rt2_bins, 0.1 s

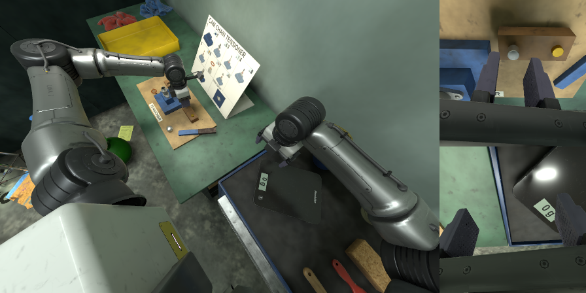R 442 79 201, 0 0 -100, 0 -100 0, 94. L 367 520 87, 0 0 -100, -26 -97 0, 32. Base. Camera 197 46 637, 25 31 -92, 78 -63 0

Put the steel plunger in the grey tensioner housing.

0 128 128 128 128 128 128 0 128 128 126 128 128 128 169 128 128 128
